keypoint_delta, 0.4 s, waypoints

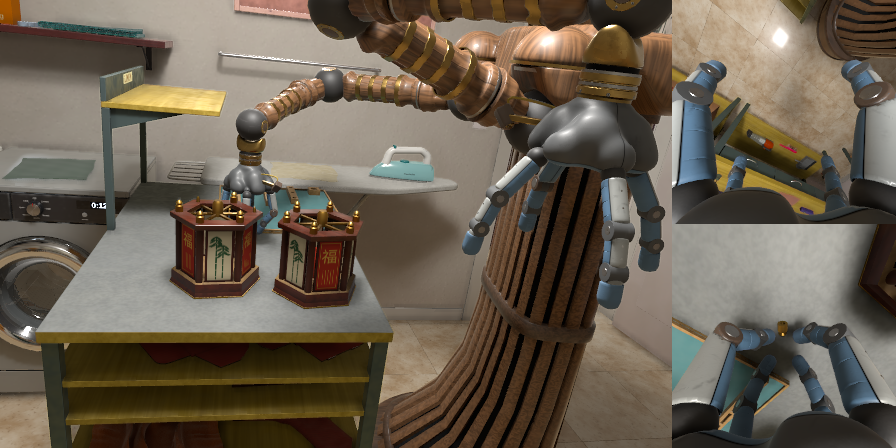R -194 495 1317, 0 100 -1, -100 0 -7, 43, tips 0 -31 179, 31 0 179, 0 31 179, -31 0 178. L 297 204 569, 0 100 0, -2 0 100, 195, tips 0 110 179, 110 0 179, 0 -110 179, -110 0 179. Base. Camera 544, 3 33 94, 99 -10 0

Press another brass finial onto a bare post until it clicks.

R501501502504499500495499499i500500500m500501500r499500500 L500500500 B500500500
